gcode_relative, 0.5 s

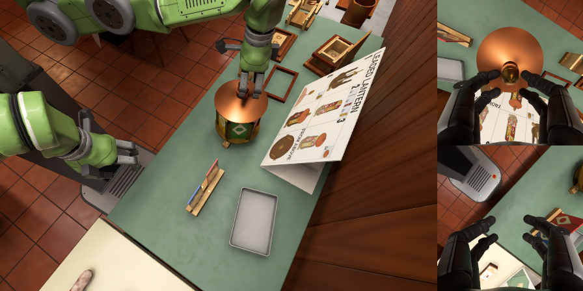R 389 -5 212, 0 14 -99, 73 68 10, 47, tips 18 -32 147, 18 31 147, -18 31 147, -18 -31 147. L 578 341 250, 0 0 -100, -36 93 0, 35, tips 18 25 146, 18 -25 146, -18 -25 147, -18 25 147. Base. Camera 692 -45 703, -21 37 -91, 88 47 -1

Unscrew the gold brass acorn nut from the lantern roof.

T2 G91 G1 X-5.4 Y-18.5 Z-0.2 A-0.2 B0.2 C-64.1 S27.5
T2 M100 (thumb) 0.0 -3.8 0.0
T2 M100 (index) 0.0 4.9 -0.1
T2 M100 (middle) 0.0 5.1 0.1
T2 M100 (ring) 0.0 -5.1 0.1
